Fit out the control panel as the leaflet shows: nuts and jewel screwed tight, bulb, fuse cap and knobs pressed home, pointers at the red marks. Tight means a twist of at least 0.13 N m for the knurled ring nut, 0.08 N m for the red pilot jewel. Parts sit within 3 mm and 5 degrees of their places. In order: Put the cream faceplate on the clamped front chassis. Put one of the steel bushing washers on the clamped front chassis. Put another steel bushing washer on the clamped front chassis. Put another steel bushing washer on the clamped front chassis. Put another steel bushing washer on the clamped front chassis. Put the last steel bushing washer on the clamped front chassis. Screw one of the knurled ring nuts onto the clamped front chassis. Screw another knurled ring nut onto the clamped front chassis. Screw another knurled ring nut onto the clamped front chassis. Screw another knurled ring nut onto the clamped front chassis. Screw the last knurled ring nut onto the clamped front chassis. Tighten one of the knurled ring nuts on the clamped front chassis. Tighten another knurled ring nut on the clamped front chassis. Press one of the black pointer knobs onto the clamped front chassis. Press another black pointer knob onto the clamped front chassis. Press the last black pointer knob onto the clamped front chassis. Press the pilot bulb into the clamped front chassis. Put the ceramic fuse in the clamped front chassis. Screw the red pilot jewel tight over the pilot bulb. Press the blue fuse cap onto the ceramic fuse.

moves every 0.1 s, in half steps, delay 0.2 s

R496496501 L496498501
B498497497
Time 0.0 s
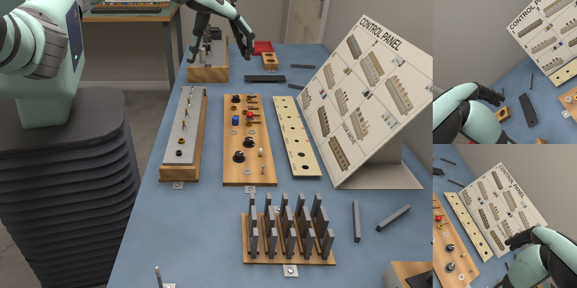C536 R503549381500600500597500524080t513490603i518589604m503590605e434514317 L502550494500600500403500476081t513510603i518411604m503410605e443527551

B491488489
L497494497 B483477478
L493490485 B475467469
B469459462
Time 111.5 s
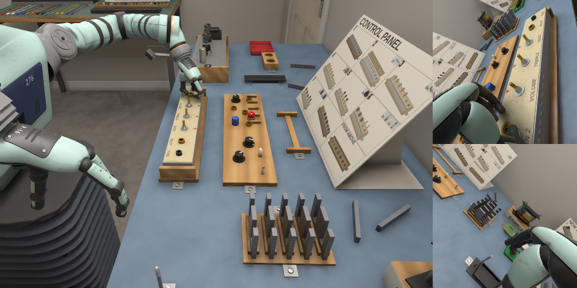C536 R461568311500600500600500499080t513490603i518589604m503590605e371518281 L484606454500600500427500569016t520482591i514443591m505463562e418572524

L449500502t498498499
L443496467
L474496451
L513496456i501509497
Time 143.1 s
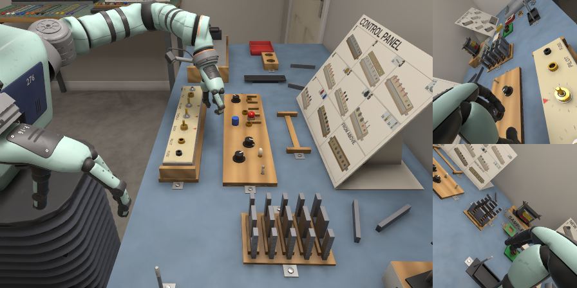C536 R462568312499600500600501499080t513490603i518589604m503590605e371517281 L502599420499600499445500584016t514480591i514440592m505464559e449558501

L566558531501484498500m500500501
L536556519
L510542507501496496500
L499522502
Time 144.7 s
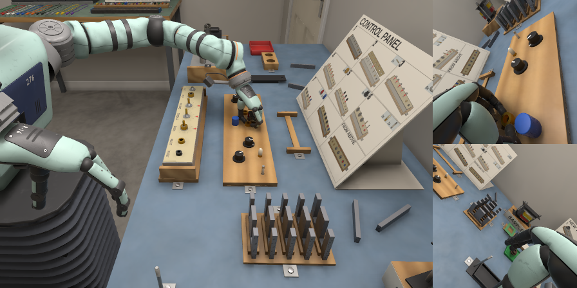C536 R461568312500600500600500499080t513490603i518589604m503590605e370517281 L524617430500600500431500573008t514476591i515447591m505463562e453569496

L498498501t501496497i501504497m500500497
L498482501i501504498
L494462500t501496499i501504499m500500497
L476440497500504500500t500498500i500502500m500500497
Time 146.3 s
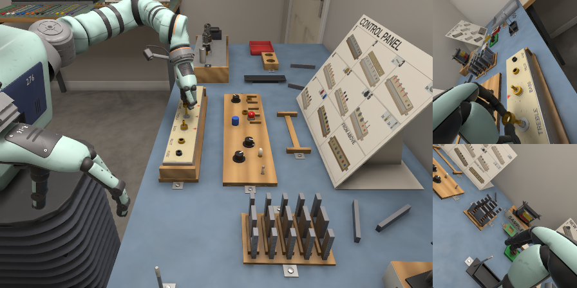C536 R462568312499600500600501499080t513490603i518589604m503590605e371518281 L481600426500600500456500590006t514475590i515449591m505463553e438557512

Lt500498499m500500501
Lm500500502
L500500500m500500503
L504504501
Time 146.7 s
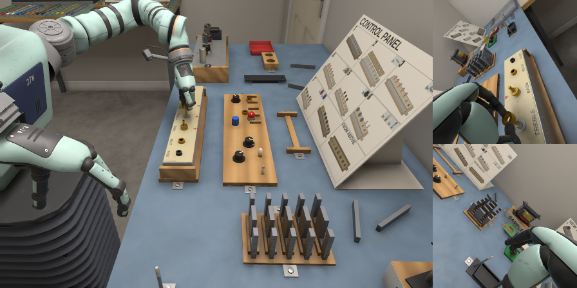C536 R462568312499600500600501499080t513490603i518589604m503590605e371518281 L481600426500600500457500590006t515475590i515449592m505463553e438557512

L502510501
L500516500
L498514499
L498510501
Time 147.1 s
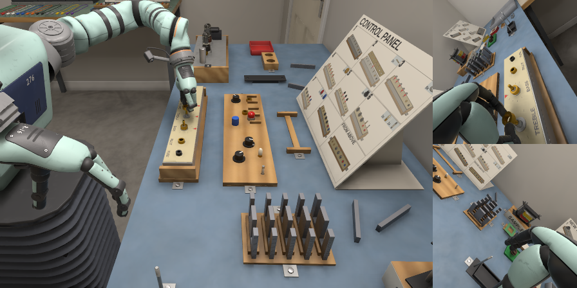C536 R462568312499600500600501499080t513490603i518589604m503590605e371518281 L482602426499600500457500590006t515475590i515449592m505463556e438558512

L498508501
L498506499
L498504499
hold
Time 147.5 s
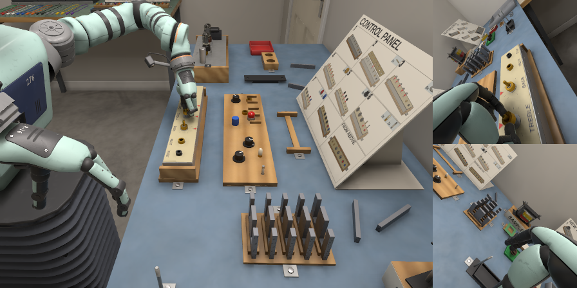C536 R462568312499600500600501499080t513490603i518589604m503590605e371518281 L482605426499600500457500590006t515475590i515449592m505463556e438560512

L498500501
hold
hold
L495496503500480500500t500499500
L492496506501460498500i500501500
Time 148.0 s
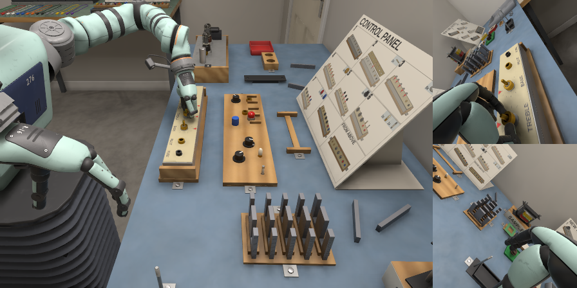C536 R462568312500600500600500499080t513490603i518589604m503590605e371517281 L482606426500600500457500590006t515475590i515449592m505463556e438560512

L504498516501454498500t500501500i500499500
L514500525500456500500t500502500
L503500526498472499500t500503500i500499499e488488507
L485498516t500504500i500495500m500500502
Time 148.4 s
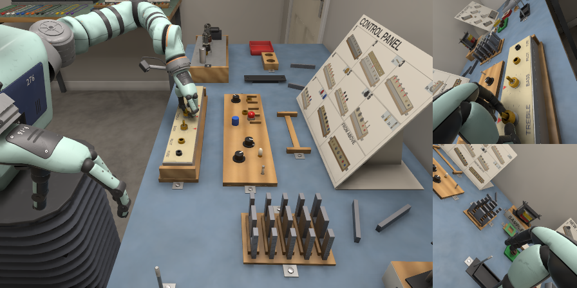C536 R462568311499600500600501499080t513490603i518589604m503590605e370518281 L482606427500600500437500577007t514475590i515448592m505463556e437558513

L462496489t500502500i499495500m500501504
L452496463m500501504
L477498450m500500503
L513498456i502509497m500500502
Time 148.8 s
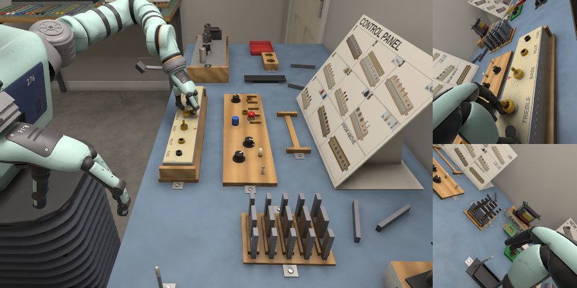C536 R462568312499600500600501499080t513490603i518589604m503590605e371518281 L480606430501600500427501568013t514478590i514442592m505463558e434556515

L535502487m500500503
L549502526i500501500m500500503
L520500545
L482500541t495495499
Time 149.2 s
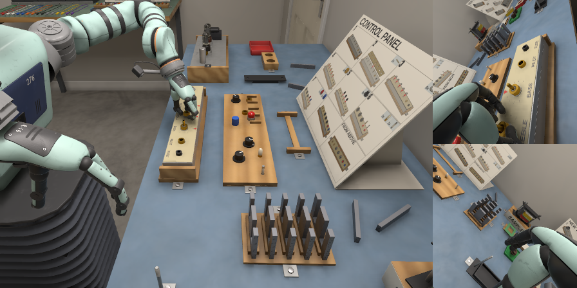C536 R461568311500600500600500499080t513490603i518589604m503590605e370518281 L481606424500600499428500569013t516480590i515444591m505464561e440558510

L453498505t498498500
L445496468t500499500
L476496452
L514498458i501508498
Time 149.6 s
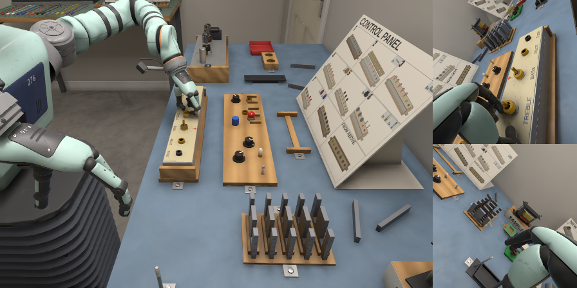C536 R462568312499600500600501499080t513490603i518589604m503590605e371518281 L480607430501600500427501569013t514478590i514441592m505464562e435557514

L537504488i501504499
L549502526i500501500
L520500545m500500501
L482500541t496495498
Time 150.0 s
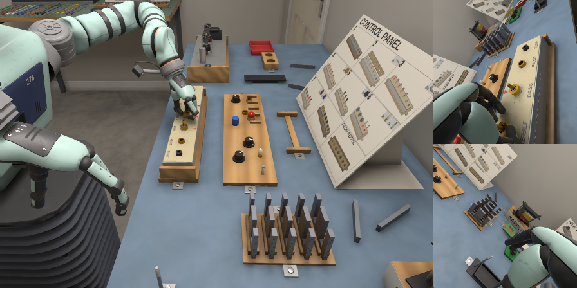C536 R461568311500600500600500499080t513490603i518589604m503590605e370518281 L481606424500600500428500569014t516480591i514443592m505464561e440558510

L453498505t498498499
L445494468t499500500
L476496452
L514498458t500501500i501509497
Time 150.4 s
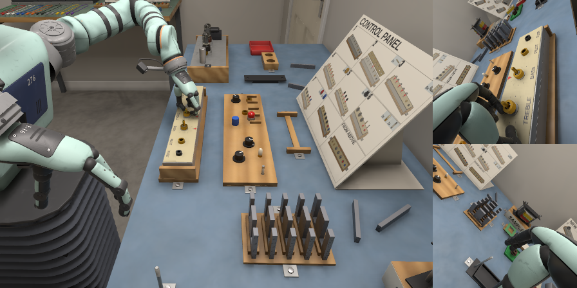C536 R462568312499600500600501499080t513490603i518589604m503590605e371518281 L480607430501600500427501569012t514478590i514442593m505464562e435557515

L537504488i501504498
L549504526
L520500545i500499500m500499501
L483500539t496495499
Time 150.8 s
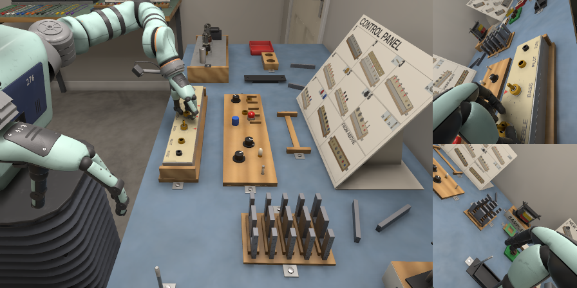C536 R461568311500600500600500499080t513490603i518589604m503590605e370518281 L481606424500600499428500569014t516480591i514444591m506464561e440558510

L451498503t499498500
L445496468
L476496454
L514496458i501508499
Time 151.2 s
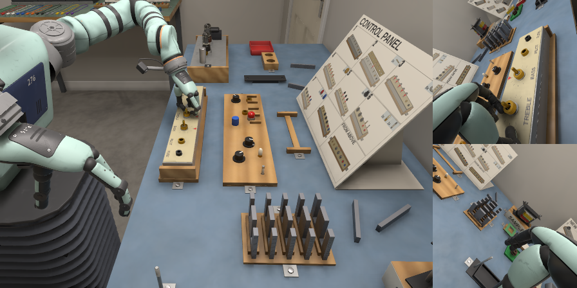C536 R462568312499600500600501499080t513490603i518589604m503590605e371518281 L480607430501600500427501569013t514478591i514441592m506463562e435557514

L539502488i501505499
L551504527i500501500m499500503
L520500545
L481500538t497495498
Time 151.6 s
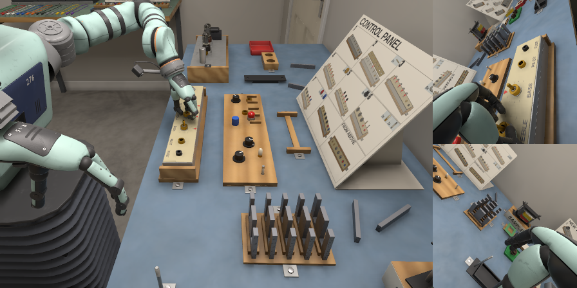C536 R461568311500600500600500499080t513490603i518589604m503590605e370518281 L481606424500600499428500569014t516480591i514444592m506463562e440559510

L451498505
L445496468t500500499
L476496452
L514496458i501509498e541504466
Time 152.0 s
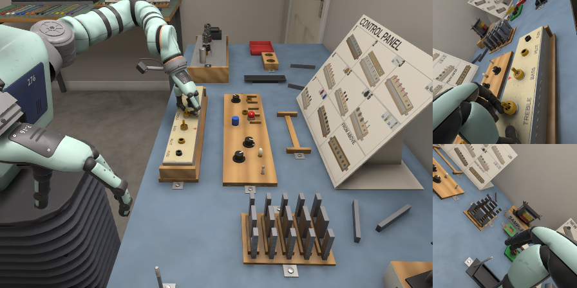C536 R462568312499600500600501499080t513490603i518589604m503590605e371518281 L480607430501600500427501569013t514478590i514441592m505463563e435557515

L537504488
L549504526t500500501i500501500
L520500545t498497500
L483500539i500499500
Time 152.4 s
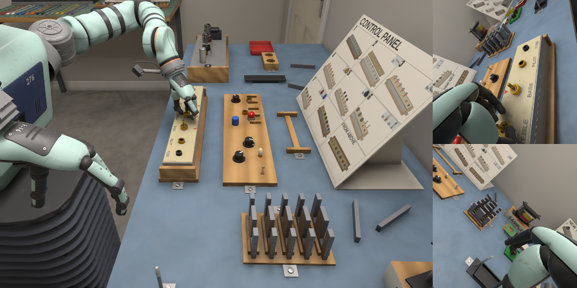C536 R461568312500600500600500499080t513490603i518589604m503590605e370517281 L481606424500600499428500569014t516480590i514444592m505464562e440558510

L451498505
L445496468
L476496452
L514496458i501509497
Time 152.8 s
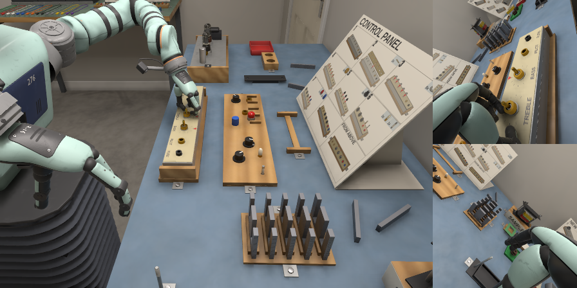C536 R462568312499600500600501499080t513490603i518589604m503590605e371518281 L480607430501600500427501569013t514478590i514441592m505463563e434557515

L537504488
L549504524t500501500i500501500
L520500545t498498500
L482502541t497496499
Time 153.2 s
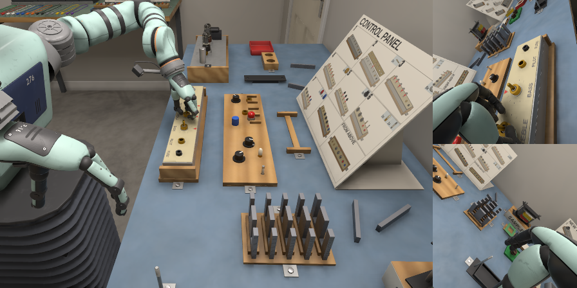C536 R461568311500600500600500499080t513490603i518589604m503590605e370518281 L481606424500600499428500569014t516480591i514444591m505464562e440558510

L453498503
L445494468
L476496452
L514496458i501509498
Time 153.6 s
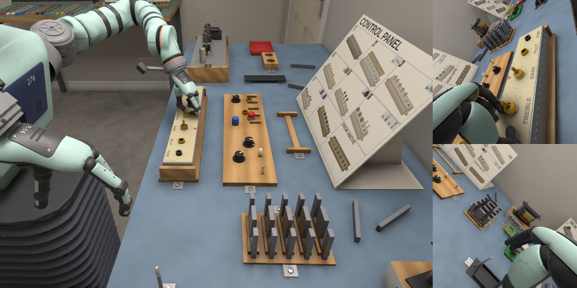C536 R462568312499600500600501499080t513490603i518589604m503590605e371518281 L480607430501600500427501569013t514478591i514441592m505463563e435557514

L535502487m500499503
L549504524i500501500
L526500541
L488502534i500499500
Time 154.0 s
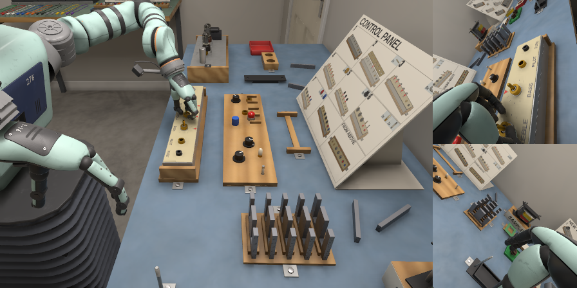C536 R461568312500600500600500499080t513490603i518589604m503590605e370518281 L481606424500600499428500569014t516480591i514444592m505464562e440558510

L453498503
L439494474
L469496462
L505498466i501507498
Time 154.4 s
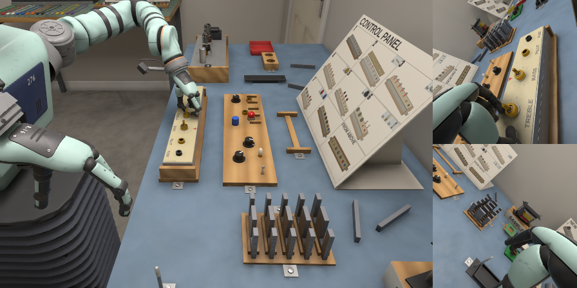C536 R462568312499600500600501499080t513490603i518589604m503590605e371518281 L480607429500600500428501569013t514478591i514442592m505463563e435557514

L534504489i501505498m500500502
L555504520502494501500i500501500
L526502534502460501500m500500502
L489502532502424501500m500500501
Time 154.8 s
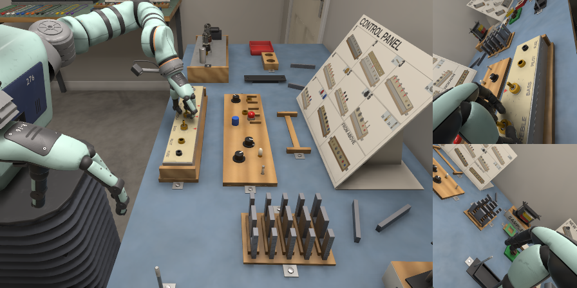C536 R461568312500600500600500499080t513490603i518589604m503590605e370517281 L481606424500600499428501569012t514478591i514443591m505463561e439558511

L475502507500408500500
L480500484501410498500
L490496483501444496500
hold
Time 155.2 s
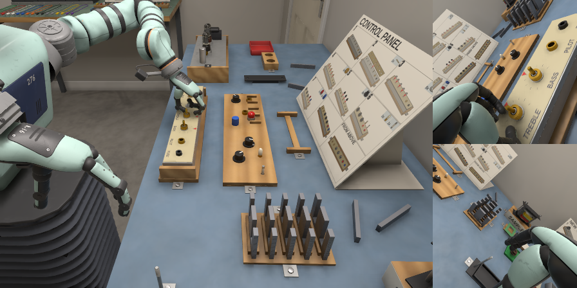C536 R462568312499600500600501499080t513490603i518589604m503590605e371518281 L482607430499600499404499527012t514478591i514443592m505463563e442556509

hold
hold
hold
hold
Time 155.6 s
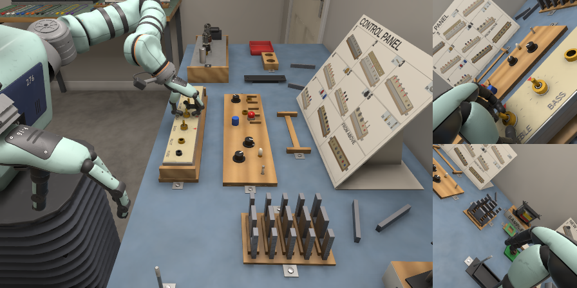C536 R462568311499600500600501499080t513490603i518589604m503590605e371518281 L481607427501600500400501503012t514478591i514443592m505463563e447554503

L497498497
hold
hold
hold
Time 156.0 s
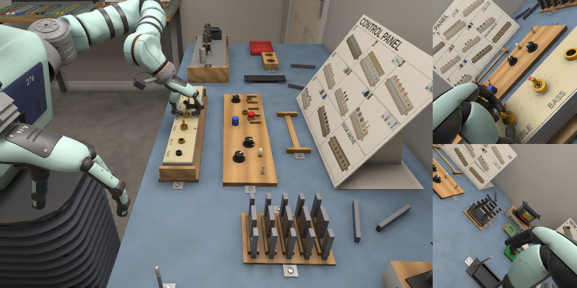C536 R462568312500600500600500499080t513490603i518589604m503590605e371518281 L481607427501600500400501503012t514478591i514443592m505463563e447554502

Lt501496500i501505500
hold
L496498499i501505500
Lt500498500i500505500
Lt500500499i500503498
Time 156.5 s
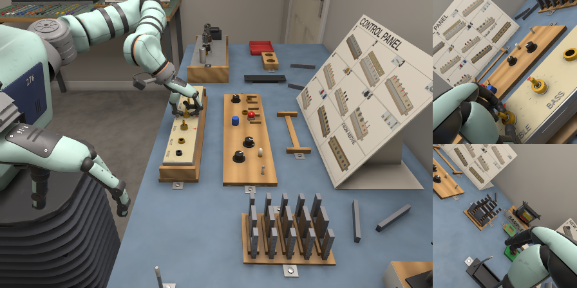C536 R462568312500600500600500499080t513490603i518589604m503590605e371518281 L481607427501600500400501503007t515475591i515447592m505463563e447554502

Lt500495496i501508495m500500498
Lt501488493i503513491m500500497
Lt502485492i504516490
Lt502486493i503515491m500500497
Lt502485493i503517491m500500497
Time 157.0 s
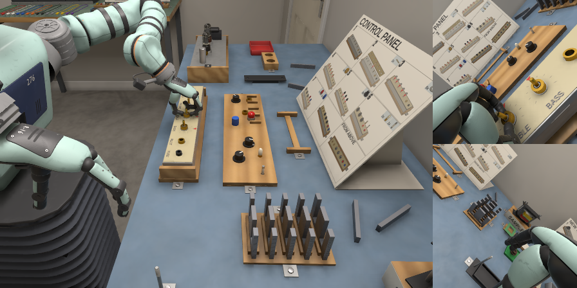C536 R462568312499600500600501499080t513490603i518589604m503590605e370518281 L481607427500600500400500503005t514474589i515449591m505463561e448555502

hold
Lm500500497
L498496499500504500500
L498496499500510500500
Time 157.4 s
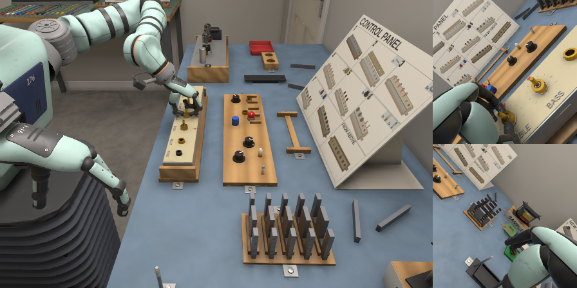C536 R462568312499600500600501499080t513490603i518589604m503590605e370518281 L481607427500600500400501503005t515473590i515449592m506463557e448554502

L497498497500520500500t501484491i503516489m500500498
L497498497500530500500
L497498497500536500500
L497498497500536500500m500499498
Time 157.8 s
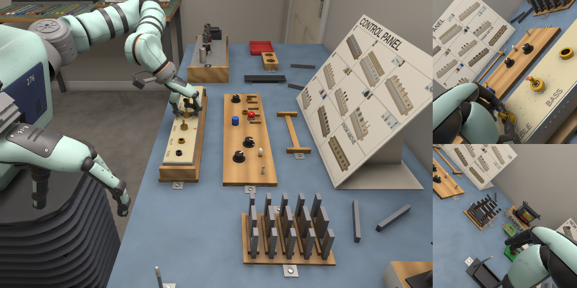C536 R462568312499600500600501499080t513490603i518589604m503590605e370518281 L481607427500600500401500512005t515473590i515449592m506463555e446555504

L496496499500536500500
L496496499500536500500
L497496497500536500500
L495496496500538500500
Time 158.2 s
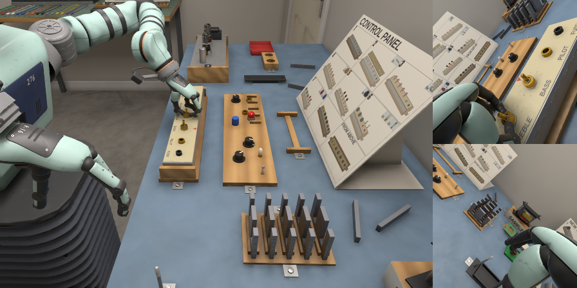C536 R462568312499600500600501499080t513490603i518589604m503590605e370518281 L481607427500600500407500538005t515473590i515449592m506462553e442557508

L494498498500538500500
L494498498500536500500
L492498498500536500500e495500503
L492496498500536500500e498498501
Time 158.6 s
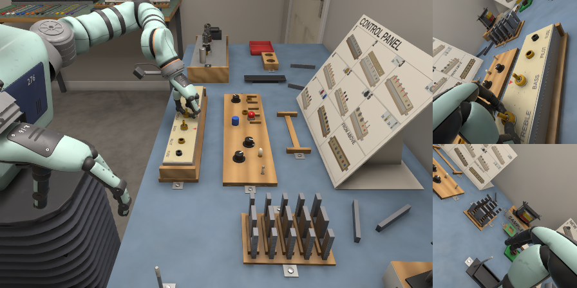C536 R462568312499600500600501499080t513490603i518589604m503590605e370518281 L481607427500600500422500562005t515473590i515449592m506462552e439558511

L492496498498538499500
L492496498498538499500
L492496498500530500500
L492496498500520500500
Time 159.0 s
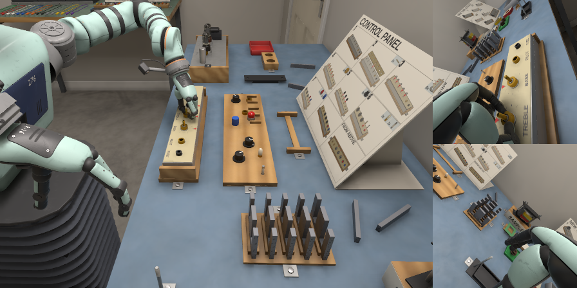C536 R462568312499600500600501499080t513490603i518589604m503590605e370518281 L481607426500600500441500581005t514473590i515449592m506462552e437559513

L492496498500512500500
L492496500502510501500
L492496500502508501500
hold
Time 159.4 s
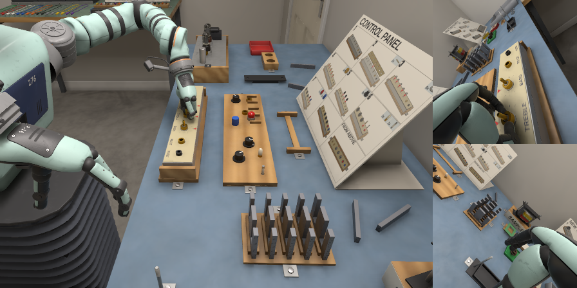C536 R462568312499600500600501499080t513490603i518589604m503590605e370518281 L481607426500600499455501589005t515473590i515449592m506462552e438560513

L492498500500502500500
hold
Lt501486492i504518488
Lt501492496i502510495
L494498500t500499500i500501500
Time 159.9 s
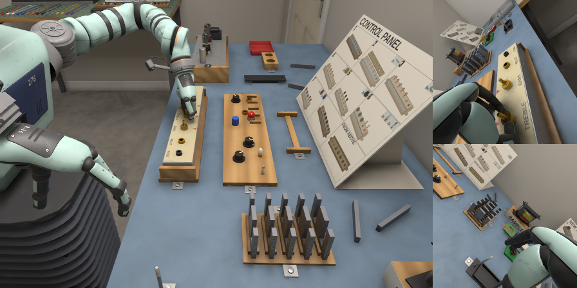C536 R462568312499600500600501499080t513490603i518589604m503590605e370518281 L481607426500600500458500591005t515473590i515448592m506462552e438560512

L496496501500486500500t500501500i500499500
L495498503500456500500t500502500i500498500
L497498503502434501500t500502500i500498500
L498498501502428501500t500503500i500498500
L498498501500426500500t499505501i499495499m500501504
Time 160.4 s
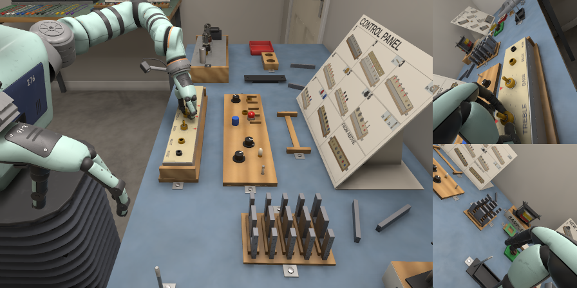C536 R461568312500600500600500499080t513490603i518589604m503590605e370518281 L481607427500600500439500579008t515474590i515446592m506462552e437559513

L497498503499428498500t499504500m500500505
L498498501501428498500i499495499m500500505
L498496501502428501500i500499500m500500505
L498496501501444498500m500500504
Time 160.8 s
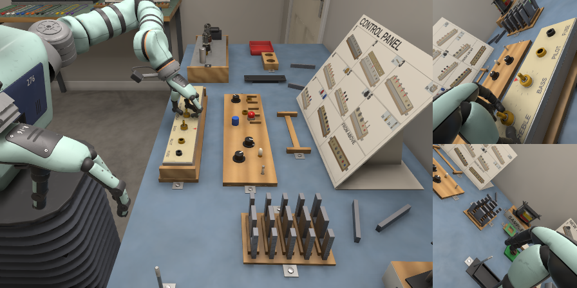C536 R462568312499600500600501499080t513490603i518589604m503590605e371518281 L481607427500600499406500535014t514479591i514441591m506463556e441556509

L498496499501474498500i500501500m500501504
L498496501i500501500
hold
hold
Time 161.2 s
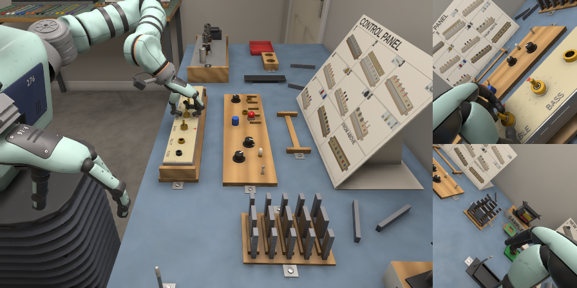C536 R462568311499600500600501499080t513490603i518589604m503590605e371518281 L481607427500600499400500503015t514479590i514441591m506463561e447553502

hold
L498498499t500498500i500503500
Lt501495500i501505500
L498498501502498501500
Li501505500
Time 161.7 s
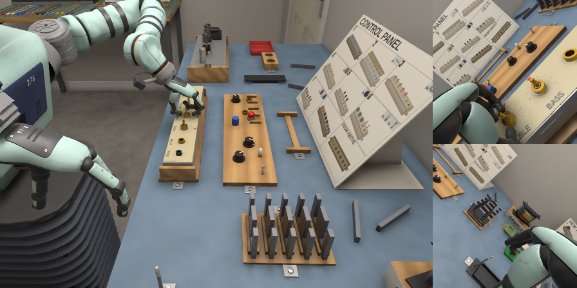C536 R462568312500600500600501499080t513490603i518589604m503590605e370518281 L481607427500600500400500503014t514479590i514442591m506464562e448553502

Li500505500
L498496499498502499500t500499500i500505500
L498496499498508499500t500500499i500502499
L498498499501516498500t501494497i502507496m500500498
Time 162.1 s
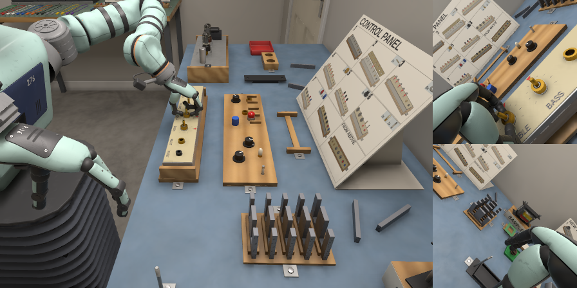C536 R462568312499600500600501499080t513490603i518589604m503590605e370518281 L481607427500600501400500502007t515475590i515448592m506464562e448553501

L498498499501526498500t501488494i502512492m500500497
L496496499500532500500t502487494i503513492
L496496499500536500500t501488495i503512493m500500497
L496496499500536500500t500492496i502510494m500500497
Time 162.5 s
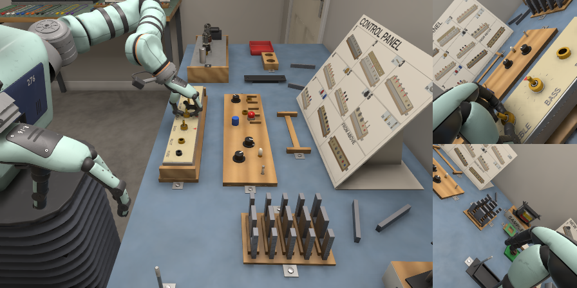C536 R462568312499600500600501499080t513490603i518589604m503590605e370518281 L481607427501600500401500515005t515474590i515449591m506464560e446555504

L497496497500536500500t500490495i502512493
L496496499500536500500t500488494i500514491m500500497
L496496499500536500500t501486493i503515490
L496496499500536500500t500488494i503514491m500500497
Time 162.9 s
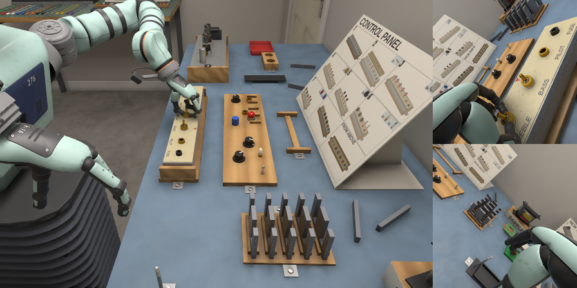C536 R462568312499600500600501499080t513490603i518589604m503590605e370518281 L481607427500600501409500541005t515474590i516448592m506464557e442557509

L496498499499538502500t500486493i504515490
L496498499498536501500m500499498
L496498499498524499500
L496498499500514500500t498486492m500499499
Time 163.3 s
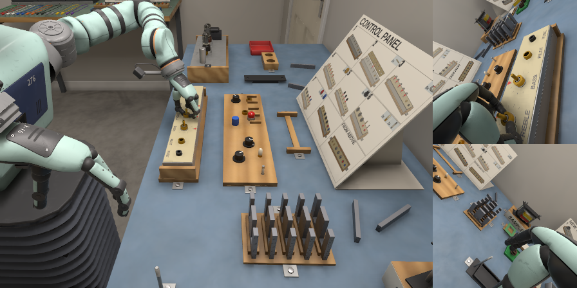C536 R462568312499600500600501499080t513490603i518589604m503590605e370518281 L481607426500600501424500565005t517474590i515448592m506464554e439558511

L496498499500510500500
L496498501500508500500
hold
L496498501500502500500
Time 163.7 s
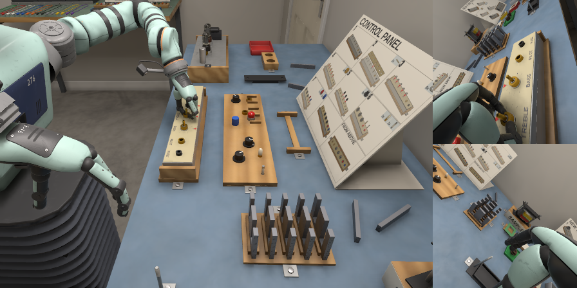C536 R462568312499600500600501499080t513490603i518589604m503590605e370518281 L481607426500600500433500575006t517474590i515448592m506462553e438558512

hold
hold
Lt499493497i502508496
L498498501500496500500t500501500i500501500
L497498503502470501500i500499500
